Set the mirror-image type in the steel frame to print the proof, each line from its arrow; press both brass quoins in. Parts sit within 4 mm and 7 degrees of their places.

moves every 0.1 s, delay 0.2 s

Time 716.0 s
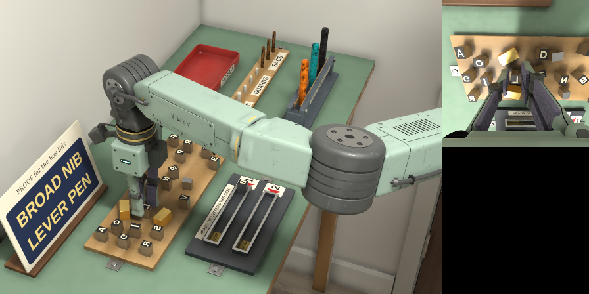C538 R474711477500600500538500593019e547646423

hold
hold
hold
R500499500
R500493500
R500486500
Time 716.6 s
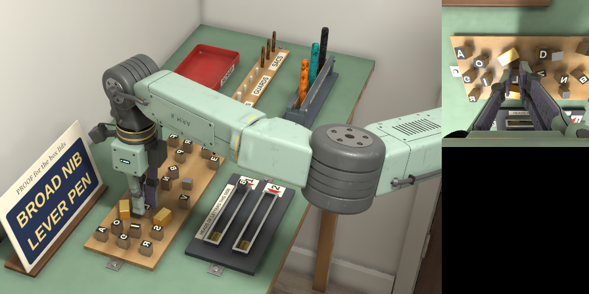C538 R474711477500600500538500592012e547646423

R500482500
R502483501
R509487502
R519492503
R534496505
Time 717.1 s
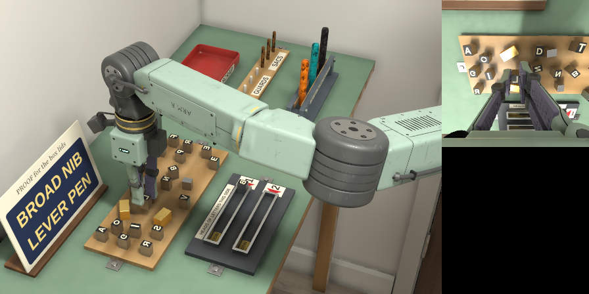C538 R474704477500600500538500592012e547643423

R547498508
R554500509
R555500510
R555501510e522496482
R555500509
